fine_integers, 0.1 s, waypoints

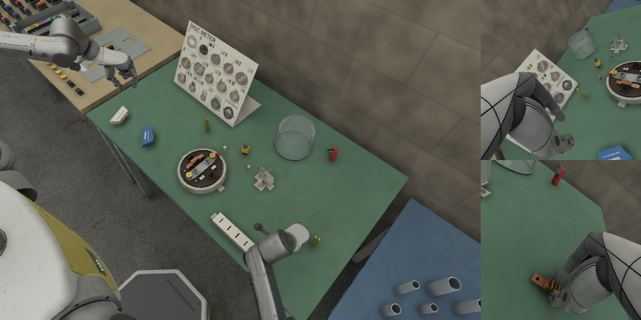R 585 -287 21, 0 0 -100, 99 -16 0, 5, tips 16 35 134, 17 65 136, 7 47 80, -11 43 71. L 525 440 314, 0 0 -100, -87 50 0, 12, tips 15 -30 134, 16 -71 136, 7 -47 80, -11 -43 71. Base. Camera 230 -372 1044, 39 36 -84, 68 -73 1
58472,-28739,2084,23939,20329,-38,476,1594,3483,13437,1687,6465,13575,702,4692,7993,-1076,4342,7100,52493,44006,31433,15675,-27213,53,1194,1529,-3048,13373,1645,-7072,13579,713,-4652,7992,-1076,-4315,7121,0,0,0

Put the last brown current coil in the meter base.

58447,-28742,2043,23853,20361,-23,0,1742,4832,13004,1901,5263,13102,702,4690,7698,-1076,4340,6851,52505,43994,31432,15646,-27248,68,1248,1476,-2990,13383,1654,-7044,13572,714,-4682,7871,-1081,-4427,7010,-65,-69,0
